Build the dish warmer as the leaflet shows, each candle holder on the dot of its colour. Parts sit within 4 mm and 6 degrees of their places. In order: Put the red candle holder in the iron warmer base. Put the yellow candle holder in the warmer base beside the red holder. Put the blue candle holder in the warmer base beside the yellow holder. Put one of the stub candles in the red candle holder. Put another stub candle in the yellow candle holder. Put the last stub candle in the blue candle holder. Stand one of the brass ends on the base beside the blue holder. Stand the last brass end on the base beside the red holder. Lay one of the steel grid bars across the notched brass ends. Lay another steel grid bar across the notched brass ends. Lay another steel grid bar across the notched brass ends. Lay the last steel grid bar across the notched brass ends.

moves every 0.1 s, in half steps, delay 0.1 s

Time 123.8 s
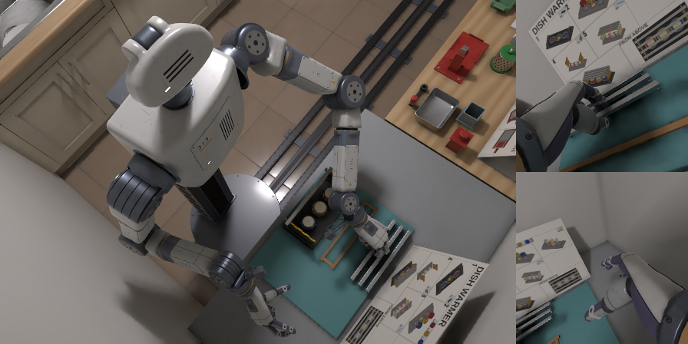C570 R492804255571570504503502400096t515489623i523604625m507605625r490540566l478539560e385800309 L561849303517596479425526560015t515468624i524438625m507439625r490460566l478461560e538774403

hold
hold
Lm499500500
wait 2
Lt500495500i500504500m500505500
hold
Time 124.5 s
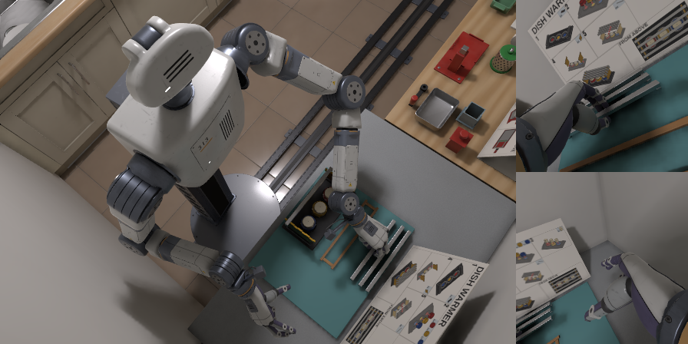C570 R492804255571570504503502400096t515489623i523604625m507605625r490540566l478539560e385800309 L562849302517596479425526560015t515468624i524438625m506438625r490460566l478461560e538774403

Lt500495500m501505500
Lt501496499i499501500m500502499
Lt502487496i499504499m500506497r500500498l501500498
Lt502479492i498509497m499510495r500500497
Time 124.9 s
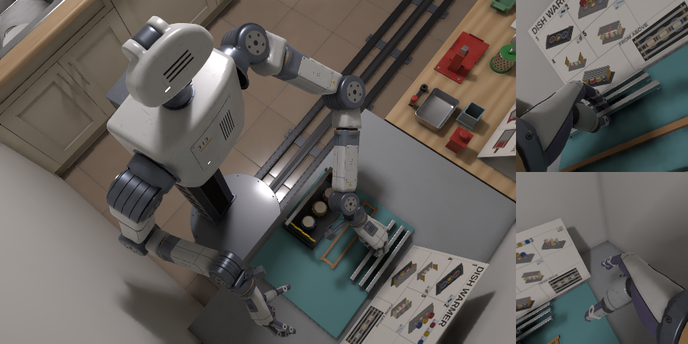C570 R492804255571570504503502400096t515489623i523604625m507605625r490540566l478539560e385800309 L562849302517596479425526560010t515465625i524440625m506441626r490460566l478461560e538774403

L500498500t502477491i498510496m499511494l501499497
L500482500i498511496m499512494r500500497l501500497
L500462500r500500497e515482508
L500438500m500511495r500500497l500500498e523470512
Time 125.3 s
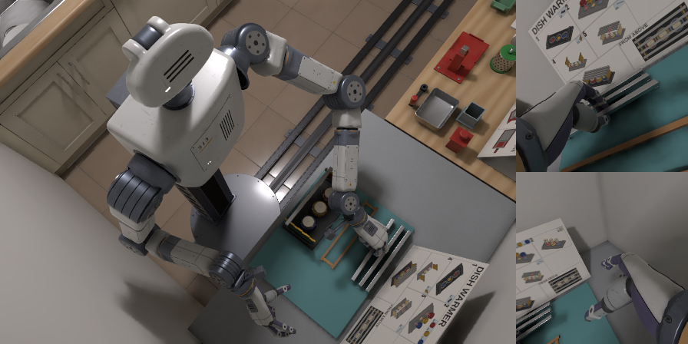C570 R493804255571570504503502400096t515489623i523604625m507605625r490540566l478539560e385800309 L562846302517596479425526560007t515464624i523442625m506442625r490460562l479461556e540772404

L500416500r500500497l500500498e530462517
L497404503e531456518
L489404509501500502500r500499497l500499498e530454520
L469420526506500508500
